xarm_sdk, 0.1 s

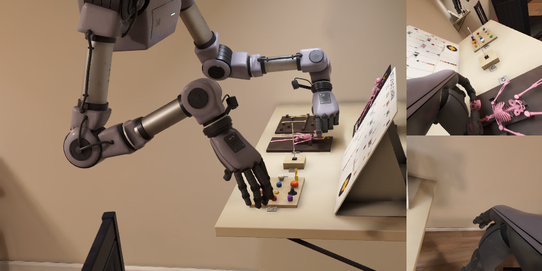R 326 -305 162, -8 23 -97, 84 -50 -19, 96, tips 15 -12 123, 26 105 124, 5 106 125, -16 106 122, -40 102 103. L 419 367 38, -1 4 -100, -20 98 4, 5, tips 16 -31 108, 22 -59 109, 5 -45 63, -12 -42 56, -28 -39 51. Base. Camera 628 -1578 724, -28 91 -32, 96 26 -11
right.set_servo_cartesian([326.1, -304.9, 162.2, -168.8, -8.6, 57.4])
right.set_gripper_position(850)
right.move_thumb(15.0, -12.1, 123.1)
right.move_index(25.9, 105.5, 124.4)
right.move_middle(5.0, 106.4, 125.3)
right.move_ring(-16.1, 106.2, 121.7)
right.move_little(-39.7, 102.0, 103.2)
left.set_servo_cartesian([418.7, 367.2, 38.3, 177.5, 0.2, -168.3])
left.set_gripper_position(47)
left.move_thumb(15.6, -31.3, 108.0)
left.move_index(21.9, -58.5, 109.1)
left.move_middle(5.0, -44.7, 62.9)
left.move_ring(-11.7, -41.9, 56.0)
left.move_little(-27.6, -39.4, 51.3)
base.move(0.0, 0.0, 0.0)

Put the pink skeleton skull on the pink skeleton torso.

right.move_thumb(15.0, -12.0, 123.1)
right.move_index(25.9, 105.4, 124.4)
right.move_ring(-16.1, 106.2, 121.8)
left.set_servo_cartesian([416.6, 374.1, 37.3, 177.5, 0.2, -168.1])
left.set_gripper_position(0)
left.move_thumb(16.6, -35.5, 106.3)
left.move_index(22.0, -54.4, 107.3)
left.move_ring(-11.4, -41.1, 56.5)
left.move_little(-27.2, -39.1, 52.1)
base.move(0.0, 0.1, 0.0)
